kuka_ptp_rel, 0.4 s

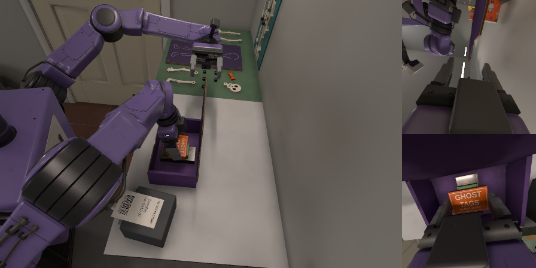R joints 141 1 58 97 -33 -75 114, 461 63 65, 25 -7 -97, -29 -96 0, 84. L joints 127 36 39 64 76 -117 119, 563 175 256, -30 -96 0, 96 -30 2, 68. Torso joints 555. Base. Camera 380 -375 669, 21 60 -77, 97 -24 8

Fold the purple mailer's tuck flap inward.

R: PTP_REL {A1 0.03, A2 -0.28, A3 -0.09, A4 -0.31, A5 0.36, A6 -0.18, A7 0.30}
R: GRIP(94.0)
L: PTP_REL {A1 0.03, A2 0.01, A3 -0.04, A4 -0.04, A5 -0.05, A6 0.02, A7 0.06}
L: GRIP(10.0)
